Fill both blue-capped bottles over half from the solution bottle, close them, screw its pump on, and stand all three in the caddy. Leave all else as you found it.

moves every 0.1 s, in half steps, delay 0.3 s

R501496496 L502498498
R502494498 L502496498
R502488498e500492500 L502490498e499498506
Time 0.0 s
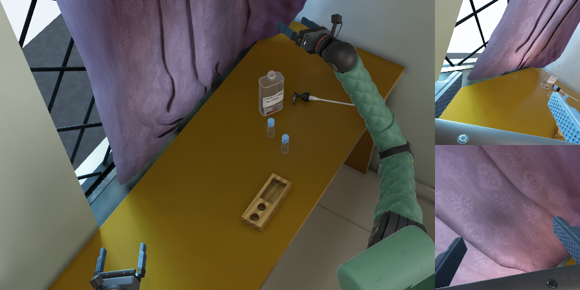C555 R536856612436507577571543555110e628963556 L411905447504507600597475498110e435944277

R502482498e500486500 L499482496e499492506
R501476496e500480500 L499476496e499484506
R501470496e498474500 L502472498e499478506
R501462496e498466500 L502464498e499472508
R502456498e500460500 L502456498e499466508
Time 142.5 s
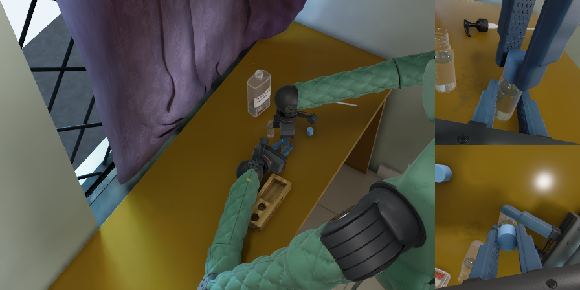C555 R533948565500600500485500401022e657872573 L535958567562531572576500434024e478905409

R502496498500616500500e494548460
R500496498500614500500
R500498498500614500500
R502498498500618500500e489550451
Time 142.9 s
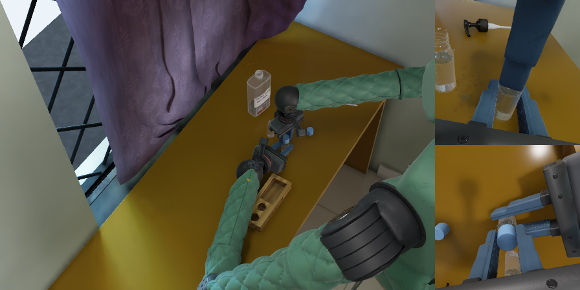C555 R533948565500600500417499444022e659882566 L535958567562531572576500434024e478905409

R502496498500616500500
R500496498500618500500
R500498498500594500500e481542456
R500498498500552500500
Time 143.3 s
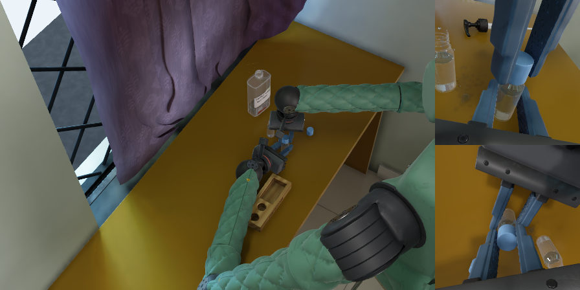C555 R533949565500600500403500523022e659892557 L535958567563531571575500434024e478905409

R500496498500520500500
hold
hold
R499496496500506500526
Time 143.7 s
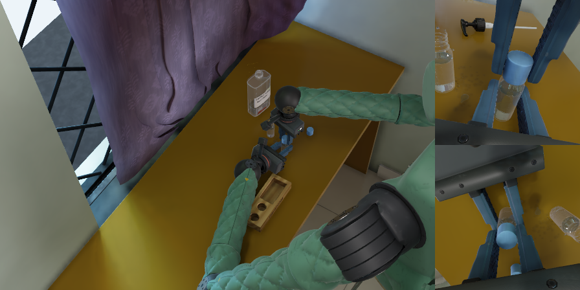C555 R533949565500600500432500574022e658899549 L535958567565531570573500432024e478905409

hold
hold
R500498498
hold
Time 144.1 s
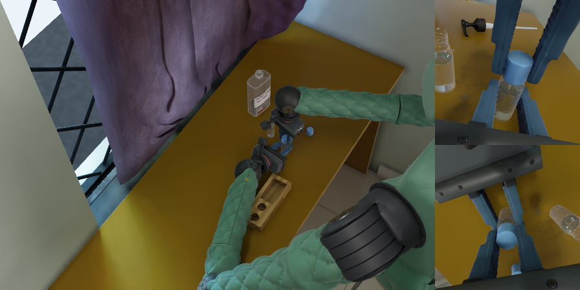C555 R533949565500600500433500574022e658899549 L535958567564531570574500432024e478905409

hold
R502486498500492500500 L500498500500500500534
R502466498500476500500
R516454512500464500500 L502498498
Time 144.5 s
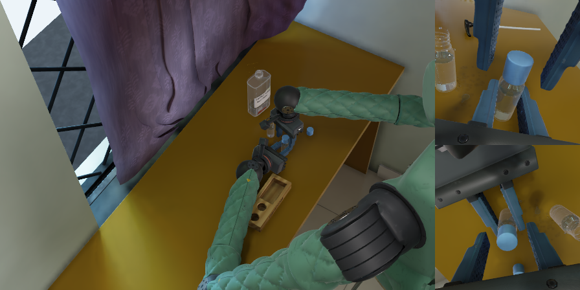C555 R532948565500600500435500576048e658899549 L535958567562531572576500435024e478905409

R541454532500460500500
R568468551500460500500
R584484562500460500500e573450540
R582504563500460500500 L495492493
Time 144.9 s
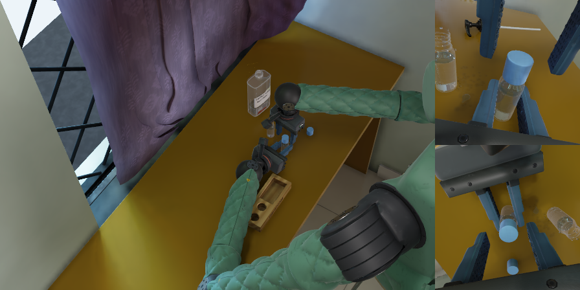C555 R533945565500600500427500568048e659896552 L535958567562531572576500435024e478905409

R578522561500460500500 L483482478
R556538540498460500500 L461470471
R527542518500460500500 L442456476
R504532501500444500500 L428450503
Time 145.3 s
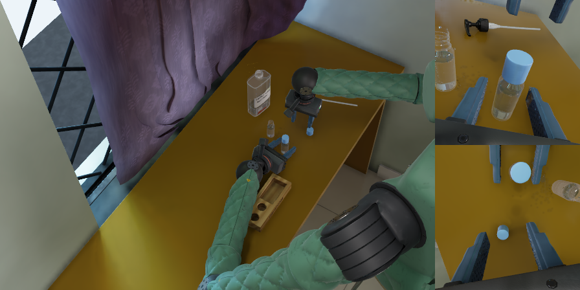C555 R549940578500600501409500541048e674887560 L535958567562531572576500435058e478905408

R498514498500416500500e490470528 L427452537
R500502500500394500500e491458538 L440458557
R502496500500386500500 L459470549
R502496498500386500500 L474482528
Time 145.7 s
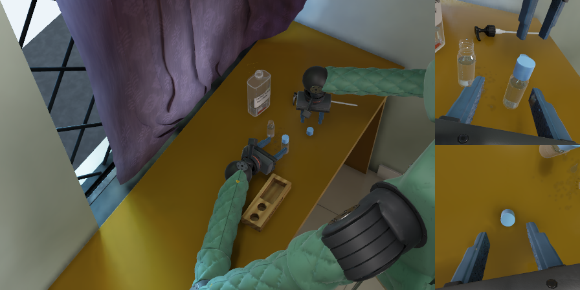C555 R556948583500600500401500515048e680883562 L526952563562531572576500435058e471900403

R501494496500388502500 L489488510
R499496494500386500500e486462530 L498492498
R499496496500386500500
R500496500500388500500
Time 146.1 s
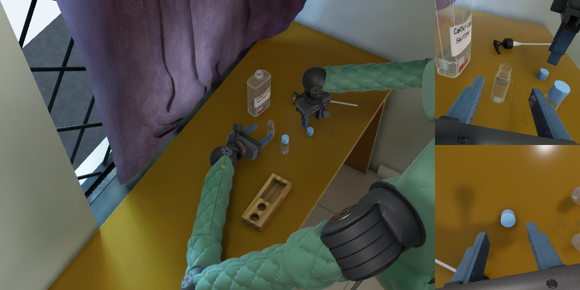C555 R556949584500600500423500436048e680874569 L514945573562531572576500435058e468897411

R500496500500388500500
R500496498500384500500
R499496496500384500500e479466523
R500496498500388500500
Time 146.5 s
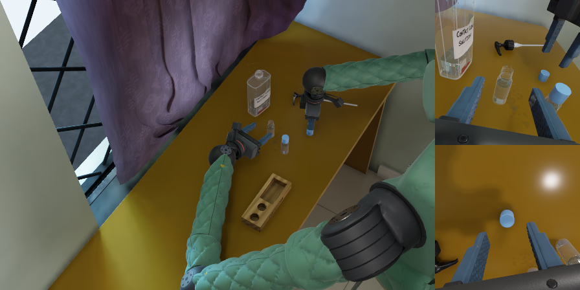C555 R556949583500600500494500400048e679866574 L514944573562531572576500435058e468897411

R500496498500388500500
R502498498500386500500
R500496498500386500500e481468519
R500494498500386500500
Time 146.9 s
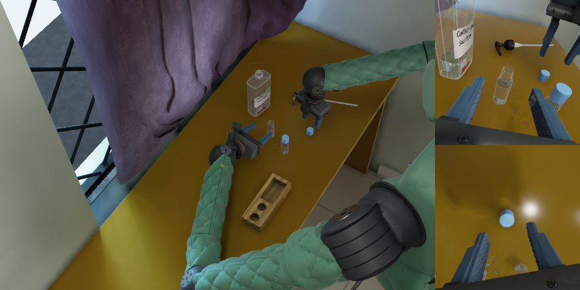C555 R556949583500600500569500428048e678859579 L514944574562531572576500435058e468897411

R500496498500386500500
R502498498500386500500
R500496498500386502500
R499496496500384500500e476470518
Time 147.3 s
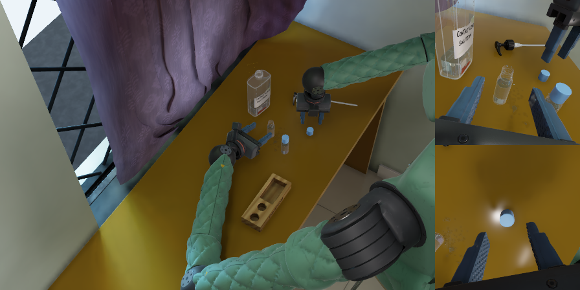C555 R556949583500600500600500491048e675852583 L514944574562531572576500435058e468897411

R500496498500386500500
R500496498500410500500
R502496498500454500500
hold
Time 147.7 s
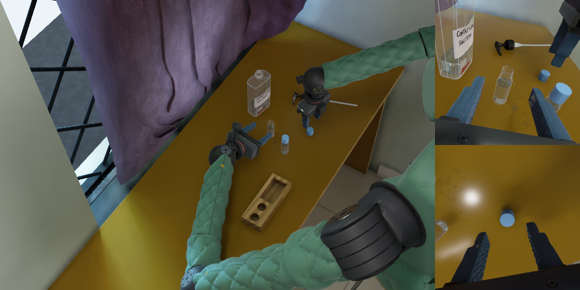C555 R556949583500600500567500574048e673846586 L514945574562531572576500435058e468897411

R502498498500500500500
hold
hold
hold
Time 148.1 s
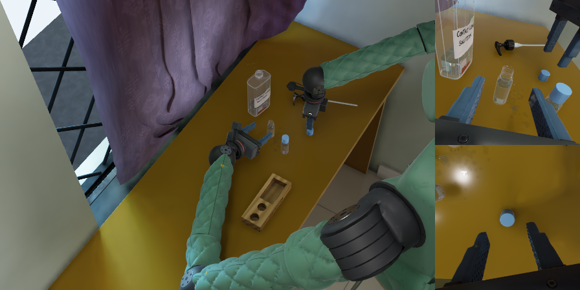C555 R556949584500600500532500595048e672843587 L514945574562531572576500435058e468897411

R497498496 L498498498
hold
R499498496
hold
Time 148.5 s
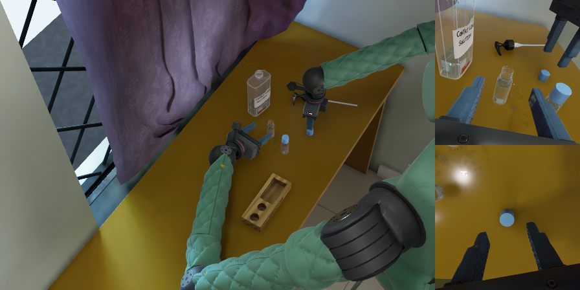C555 R556949584500600500532500595048e672843587 L514945574562531572576500435058e468897411

hold
R500516498 L507508505
R500536498 L514522516
R500552498 L526538528
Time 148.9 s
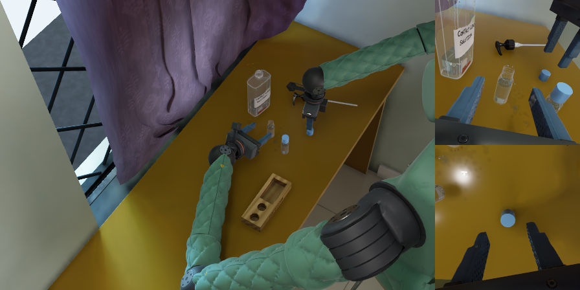C555 R556949583500600500532500595048e672843587 L513945574562531572576500435058e468897411

R500554500 L531546534
R500548498 L533542534
R502538498 L526530528
R500518498 L522520523
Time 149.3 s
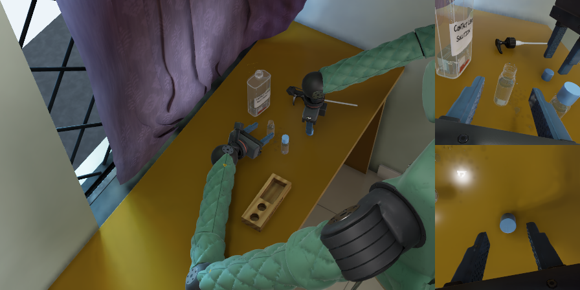C555 R556956583500600500532500595048e670847586 L516949577562531572576500435058e472900415

L519512517
L512506510
hold
hold
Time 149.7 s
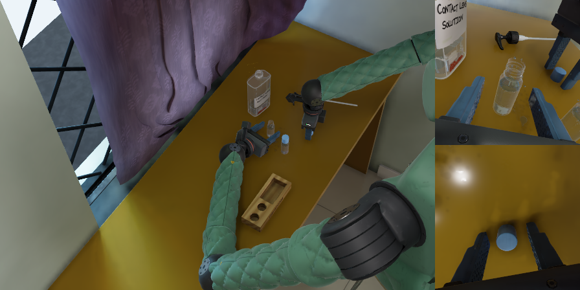C555 R556965584500600500532500595048e668851585 L522957584562531572576500435058e480904423

R500496498500500500460 L497496496500500502460
R500496498500500500460 L500496498500500500460
R500496498500500500460 L500496498500500500460
R499498496500500500460 L500498498500500500460
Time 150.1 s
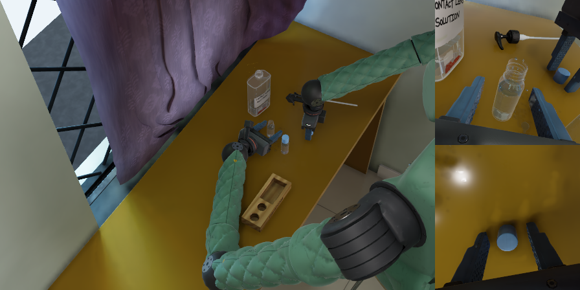C555 R556964584500600500532500595048e668851585 L524958585562531572576500435058e482904424

R499498496500500500477 L499496496502500500471
hold
L500498498500500500500
hold
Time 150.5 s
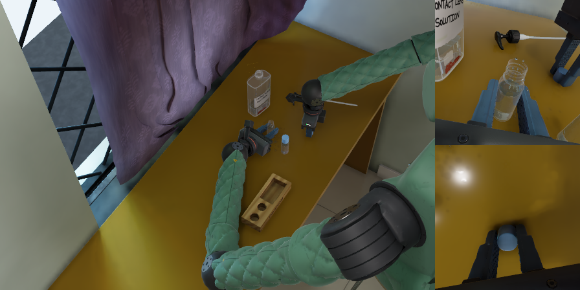C555 R556964584500600500532500595022e668851585 L523958585562531572576500435024e481904425

hold
hold
hold
hold
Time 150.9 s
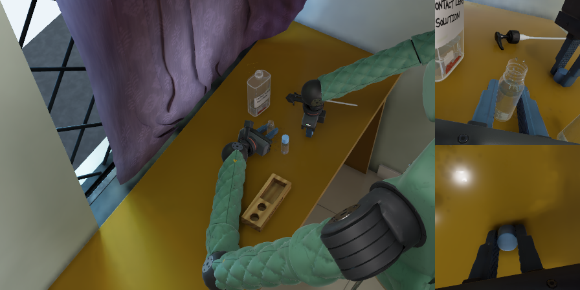C555 R556964583500600500532500595022e668851585 L523958585562531572576500435024e482904425

R500478498
R500454498
R498422498e502464514
R492406497
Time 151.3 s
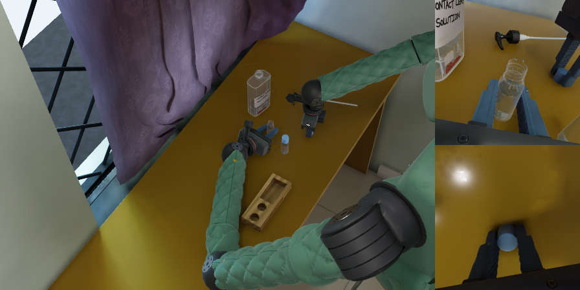C555 R556964583500600500532500595022e668851585 L523958585562531572576500435024e482904425

R467404499
R441418497
R415446496
R396470497
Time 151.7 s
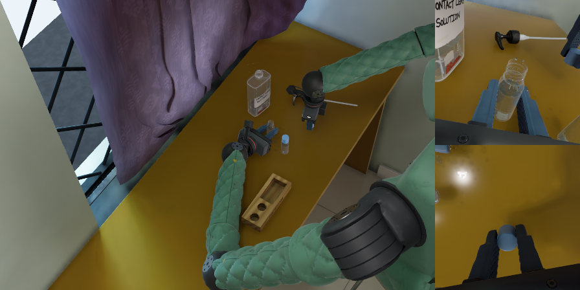C555 R555951583499600500532500595022e671844587 L523958585562531572576500435024e482904425

R392490494
R400494496
R423496497
R447496498e434506493
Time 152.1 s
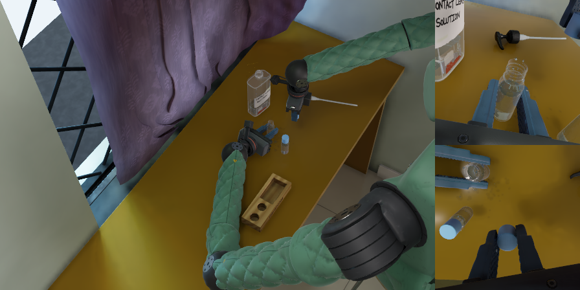C555 R539940583500600499532501595022e658842589 L523958585562531572576500435024e482904425

R475496498
hold
hold
hold
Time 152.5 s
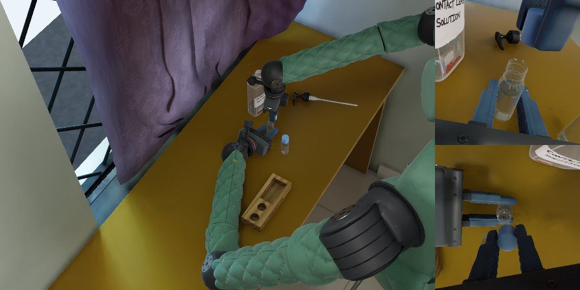C555 R522939583500600499532501595022e642844588 L523958585562531572576500435024e482904425

hold
R500500500497500505500
R500504500489500510500
R504510501482500517500
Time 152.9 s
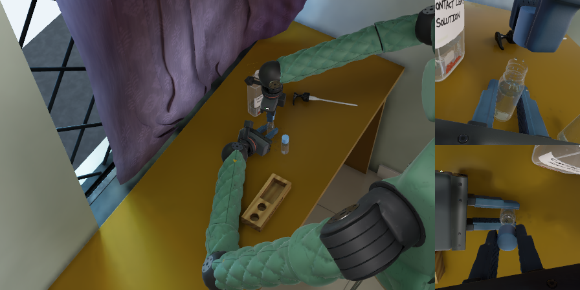C555 R521939583500600500532500595022e641843588 L523958585562531572576500435024e482904424

R505512503479500519500
R505512503481500519500
R502510502486500514500
R500510498493500507500
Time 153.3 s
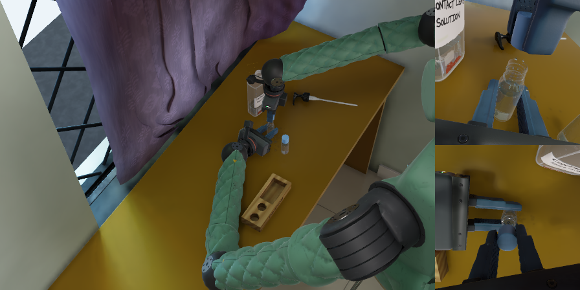C555 R521940583496600495532507595022e645845587 L523958585562531572576500435024e482904425

R497512494
R495506491
R494502489
R495498491504500497500
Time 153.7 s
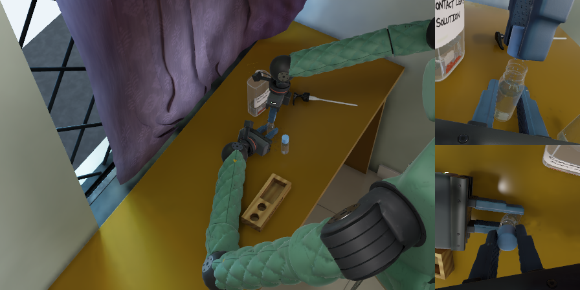C555 R522943584484597482530522593022e651850586 L523958585562531572576500435024e482904424

R497498494509500493500
R497498496514500488500
R497498496520500483500
R497496496520500483500
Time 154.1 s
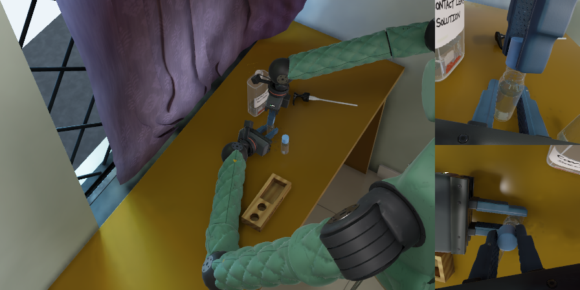C555 R521945583485597483531521593022e649850585 L523958585562531572576500435024e482904424

R499496496518500485500
R502498500511500490500
R504502501505500495500
R504502501502500498500
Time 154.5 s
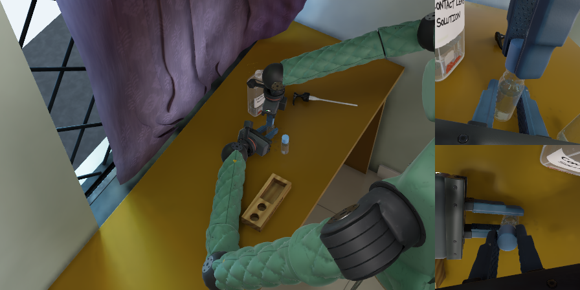C555 R521945583494600493532508594022e643848586 L523958585562531572576500435024e482904424

hold
hold
hold
hold
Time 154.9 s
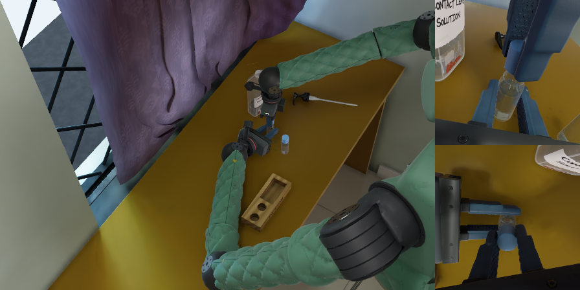C555 R521946583500600500532500595022e640847586 L523958585562531572576500435024e482904425

R500500498
R500502498500508500500
R500502498500546500500e489512494
R502502498502588500500
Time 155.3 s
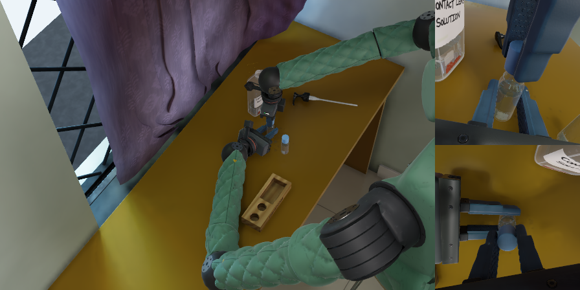C555 R521946583500600500532500595022e640847586 L523958585562531572576500435024e482904425

R502502498502610500500
R502502500500616500500
R502502500500616500500
R502502500500616500500e497534482
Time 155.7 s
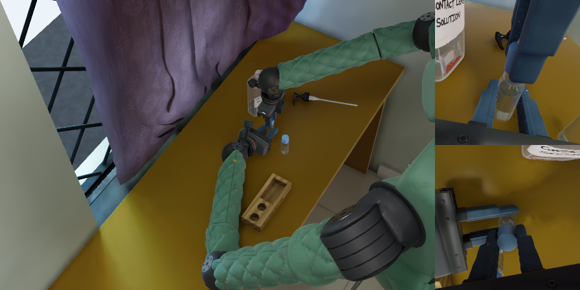C555 R521946583500600500559500581022e640849586 L523958585562531572576500435024e482904425

R502502498500616500500
R502500498500618500500
R502500498500616500500
R502500498500618500500
